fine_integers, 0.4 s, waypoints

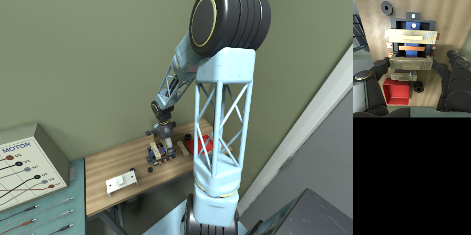R 505 -129 941, 1 0 -100, 98 -19 1, 98, tips 0 -64 176, 30 95 176, 0 57 178, -30 95 176. Camera 8 153 1648, 61 -44 -66, -59 -81 0
50502,-12922,94120,24238,19904,58,9837,0,-6446,17616,3034,9494,17624,0,5721,17814,-3035,9534,17623

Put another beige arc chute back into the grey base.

50549,-12948,93931,24202,19910,58,8343,0,-1871,16886,3034,9557,17647,0,-920,15621,-3034,9580,17591
